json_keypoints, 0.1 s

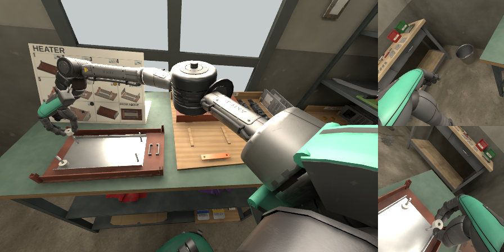R 618 80 83, -1 0 -100, 23 97 0, 14, tips 15 32 124, 24 60 125, 6 61 125, -10 43 56, -22 42 51. L 378 424 166, -1 0 -100, -85 -52 1, 96, tips 15 12 123, 21 -106 124, 4 -106 125, -13 -107 122, -28 -104 102. Base. Head -35 37. Camera 139 -50 449, 55 -46 -70, -57 -82 9
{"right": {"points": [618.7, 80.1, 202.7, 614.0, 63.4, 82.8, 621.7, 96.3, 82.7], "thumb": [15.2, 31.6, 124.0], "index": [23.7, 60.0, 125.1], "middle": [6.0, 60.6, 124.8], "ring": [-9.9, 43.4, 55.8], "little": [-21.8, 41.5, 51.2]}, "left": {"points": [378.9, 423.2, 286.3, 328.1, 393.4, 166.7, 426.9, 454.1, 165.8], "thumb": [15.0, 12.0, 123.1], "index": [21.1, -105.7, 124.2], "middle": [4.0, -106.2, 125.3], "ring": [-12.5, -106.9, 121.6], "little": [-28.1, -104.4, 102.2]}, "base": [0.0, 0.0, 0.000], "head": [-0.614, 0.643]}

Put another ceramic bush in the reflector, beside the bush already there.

{"right": {"points": [619.1, 80.5, 198.2, 616.0, 70.5, 78.2, 620.5, 90.0, 78.2], "thumb": [16.3, 40.8, 121.4], "index": [22.6, 54.5, 123.3], "middle": [5.6, 56.4, 123.3], "ring": [-10.0, 43.6, 55.6], "little": [-21.2, 41.1, 51.7]}, "left": {"points": [378.9, 423.3, 286.2, 328.1, 393.4, 166.7, 426.9, 454.2, 165.8]}, "base": [0.1, 0.0, 0.000]}
